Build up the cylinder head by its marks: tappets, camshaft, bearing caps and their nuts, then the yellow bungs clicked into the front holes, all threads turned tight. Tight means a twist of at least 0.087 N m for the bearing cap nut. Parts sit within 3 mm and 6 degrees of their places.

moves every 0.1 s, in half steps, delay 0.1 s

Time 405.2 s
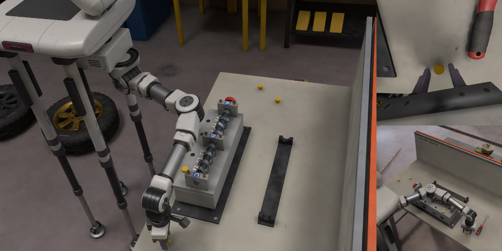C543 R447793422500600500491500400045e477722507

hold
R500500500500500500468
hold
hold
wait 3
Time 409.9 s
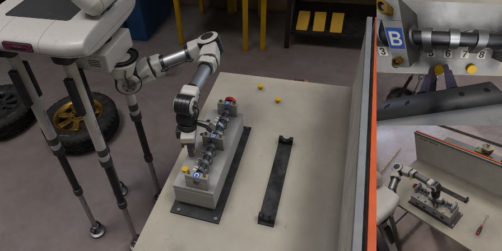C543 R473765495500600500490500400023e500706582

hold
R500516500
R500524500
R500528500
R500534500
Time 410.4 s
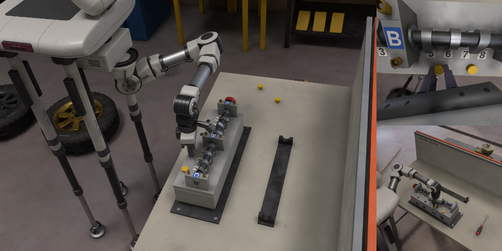C543 R474765495501600500491500400023e500706582

R500534500
R500528500
R500518500
R500510500
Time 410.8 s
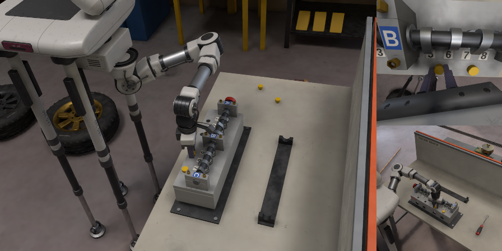C543 R474767495501600499490500400023e500707582

R500504500
R500498500
R500496500
hold
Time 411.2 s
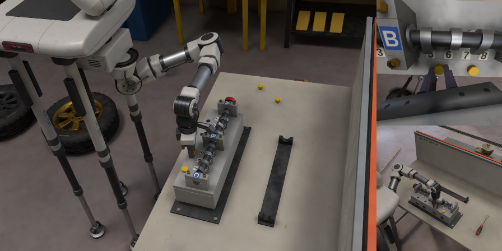C543 R474767495501600500490500400023e500707582

hold
R500500500500500500500
hold
hold
hold
R500500500500500500512
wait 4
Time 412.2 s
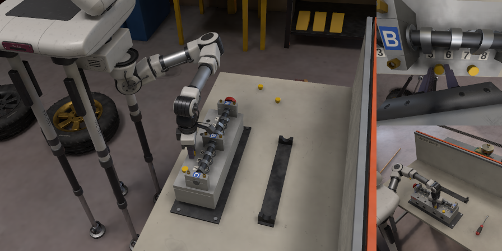C543 R474767495500600500490500400034e500707582

hold
R500492500
R500474500501500502500
R501450502501498502500
R502424503500496500500
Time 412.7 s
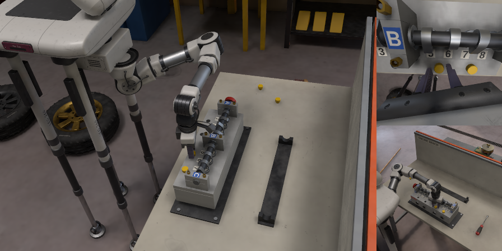C543 R474764495500600500491500400035e500706582

R514412514500496500510
R539424537500496500500
R561448558500494500500
R575474573500494500500
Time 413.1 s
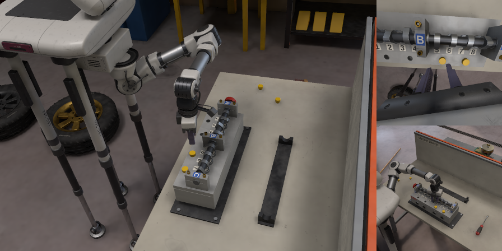C543 R477748498500600500493500400035e497699587

R581494578500494500500
R582502580
R582502580502494499500
R581500578502494499500
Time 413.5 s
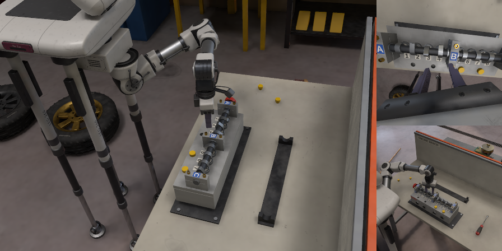C543 R494745515500600499497499400045e493703605

R581500578500494500500e465492562
R582500580500494500500e462480554
R582500580e470492544
R581504578502496499500
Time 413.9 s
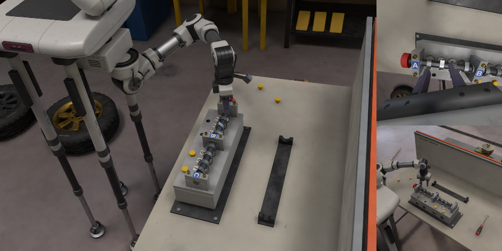C543 R511744532500600499502499400045e486703618

R581510578502494499500
R581518578500494500500
R580528576500494500500
R576542574500494500500
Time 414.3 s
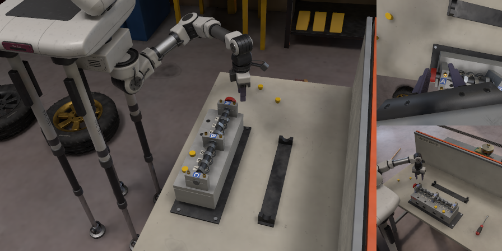C543 R526746547500600500505500400045e482706625

R573550569502494499500
R572554568502496499500
R572556568501496497500
R572558568499494498500
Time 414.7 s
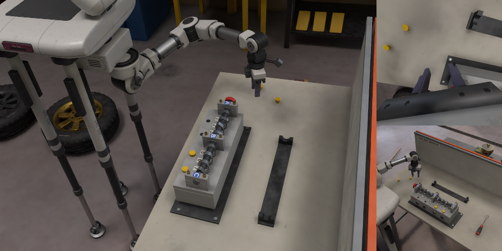C543 R544756565499600500509500400045e481712628

R572558568500494500500
R572558568502494499500
R572556568502494499500
R569556564
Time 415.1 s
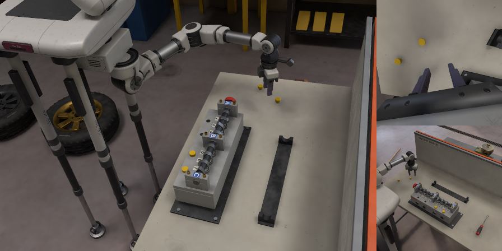C543 R560768580499600500513500401045e483719628

R560554554501496497500
R537552530501496497500
R516542513
R506526501
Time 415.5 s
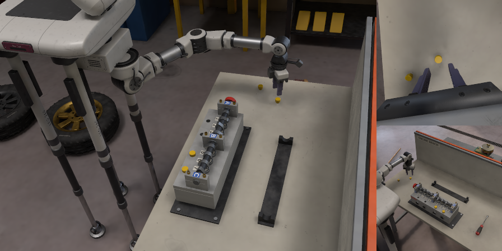C543 R571780592500600500517500401045e486725624

R502512499
hold
hold
hold
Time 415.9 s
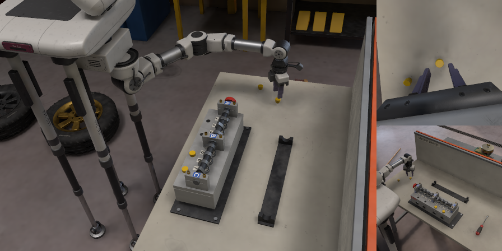C543 R572784592500600500517500401045e487727624

R501510497
R501522497
R501532497
R502534499
R500530500
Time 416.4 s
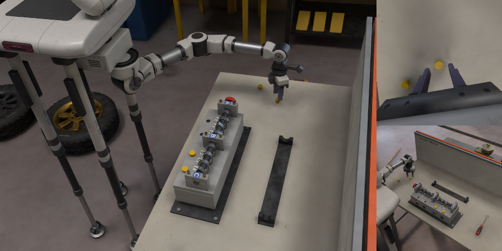C543 R572788592500600500517500401045e487728623

R500522500
hold
R500504500
hold
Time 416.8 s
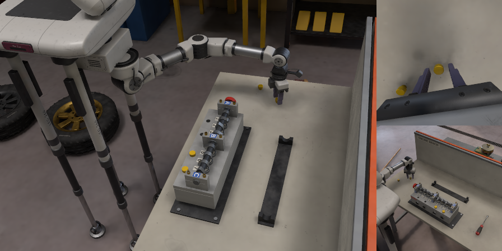C543 R572792592500600500517500401045e487731623

hold
R500500500500500500468
hold
hold
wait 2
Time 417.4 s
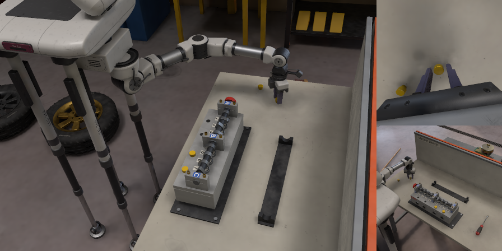C543 R572793592500600500517500401027e487731623

hold
R500496500
R500482500
R495466496
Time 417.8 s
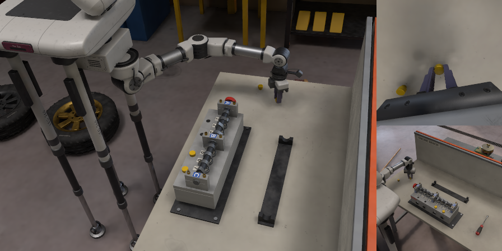C543 R572792592500600500517500401023e487731623

R476450485
R455440472
R439434463
R433432458
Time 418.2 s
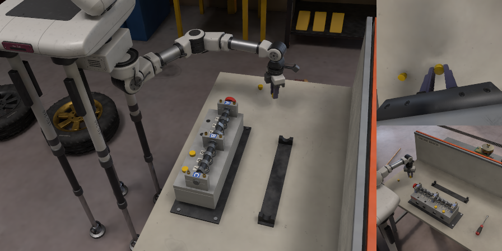C543 R566781588501600500517500401023e484726627

R429432456
R429432456
R428432457
R428432457
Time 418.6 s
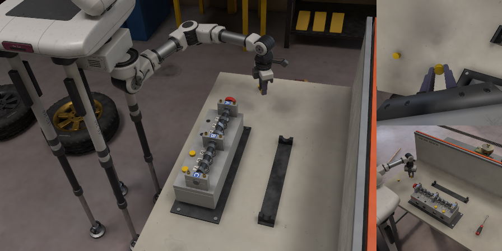C543 R551766578501600500517500401023e479718632

R428432454
R428432454
R427432455
R426436454
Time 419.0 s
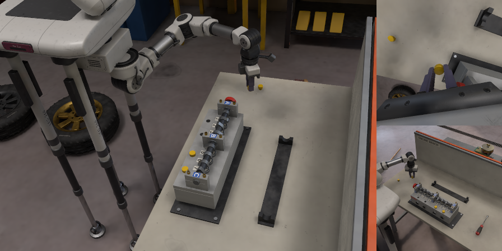C543 R536752568501600500517500401023e475710634

R421448450
R416462446
R413476445
R410486445
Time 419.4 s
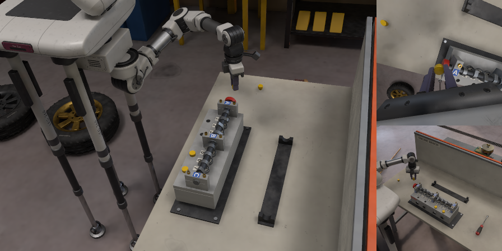C543 R518742557501600500517500401023e473703634

R409494443
R408502441
R414520444
R427544452
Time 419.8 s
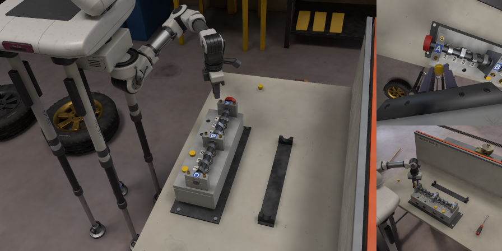C543 R499742545501600501517500401023e473699632

R453570469
R478586486
R494574494
R499550498
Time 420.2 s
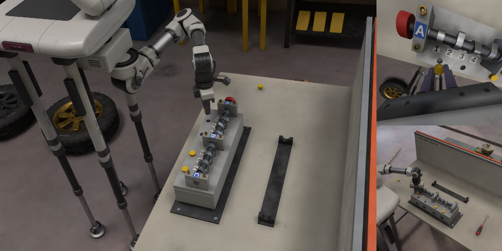C543 R491755540500600500517500401023e477702630

R500526500
R500514500
hold
hold
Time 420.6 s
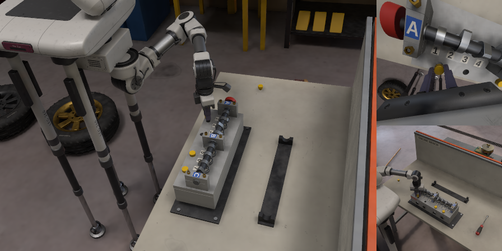C543 R491762540500600500517500401023e478706630

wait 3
R500502500
R500506500
R500510500
R500512500
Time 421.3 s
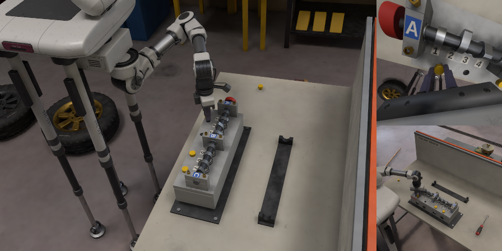C543 R491763540500600500517500401023e478706630

R500512500
R499510498
R500508500
R500508500
